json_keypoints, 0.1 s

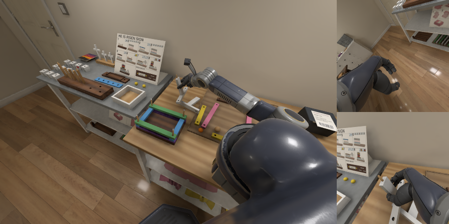R 576 -459 120, 56 36 -74, 52 -86 -2, 25, tips 15 26 124, 24 65 126, 6 66 125, -10 42 56, -22 42 51. L 385 410 144, 0 0 -100, -99 -17 0, 32, tips 15 -23 124, 23 -70 125, 7 -70 125, -10 -40 66, -22 -39 59. Base. Head -34 46. Camera 98 -46 545, 57 -39 -72, -56 -83 0
{"right": {"points": [508.7, -501.5, 209.1, 564.9, -439.6, 120.2, 587.9, -477.7, 119.4], "thumb": [14.8, 26.1, 124.1], "index": [24.1, 65.3, 125.5], "middle": [6.4, 66.1, 125.2], "ring": [-10.1, 42.2, 56.3], "little": [-21.9, 41.7, 51.1]}, "left": {"points": [385.1, 409.8, 264.1, 359.7, 405.4, 144.1, 410.7, 414.3, 144.1], "thumb": [15.1, -23.5, 124.5], "index": [23.3, -69.8, 125.0], "middle": [6.5, -70.4, 125.1], "ring": [-9.8, -40.2, 65.8], "little": [-21.7, -39.1, 59.2]}, "base": [0.0, 0.0, 0.000], "head": [-0.600, 0.804]}

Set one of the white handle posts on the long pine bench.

{"right": {"points": [525.6, -492.9, 165.7, 601.9, -425.5, 100.4, 617.9, -450.8, 100.0], "thumb": [17.0, 49.0, 117.1], "index": [22.5, 53.9, 122.3], "middle": [5.4, 56.2, 121.4], "ring": [-10.7, 42.7, 55.9], "little": [-21.6, 41.7, 51.0]}, "left": {"points": [385.1, 409.9, 263.9, 359.4, 405.5, 143.9, 410.9, 414.4, 143.9], "thumb": [15.2, -23.2, 124.3], "index": [23.3, -69.9, 125.0], "middle": [6.5, -70.7, 125.2], "ring": [-9.9, -40.1, 65.8], "little": [-21.0, -38.9, 58.4]}}
